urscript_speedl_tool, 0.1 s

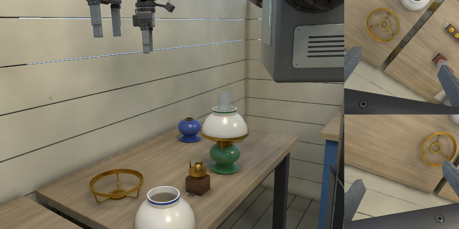R -85 50 1079, -1 100 0, -3 0 -100, 110. L -166 -9 821, 0 100 0, -21 0 -98, 110. Base. Camera 1279, -1 26 97, 100 5 0

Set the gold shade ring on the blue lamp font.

speedl(in_tool([0.000, 0.000, 0.000, 0.00, 0.00, 0.00]), a=5) # right
rq_move(0) # right
speedl(in_tool([0.000, 0.000, 0.000, 0.00, 0.00, 0.00]), a=5) # left
rq_move(0) # left
set_base([0.000, 0.000, 0.00])
